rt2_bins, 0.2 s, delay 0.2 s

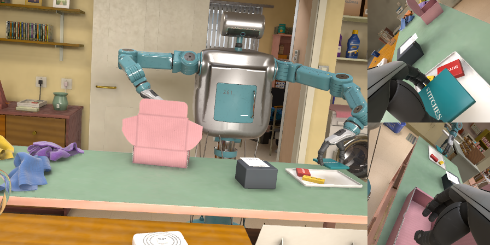R 383 -380 158, 0 -1 -100, 36 93 -1, 29, tips 15 25 124, 22 69 125, 4 70 125. L 555 329 77, 0 0 -100, -23 97 0, 80, tips 15 -1 124, 21 -95 125, 4 -96 125. Base. Camera 2010 -348 460, -98 5 -18, 4 100 8

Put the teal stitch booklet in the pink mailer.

0 128 128 128 128 128 128 176 128 128 128 128 128 128 128 128 128 115 96 138 127 128 119 81 128 128 128 128 128 128 128 128 128 128 128 128
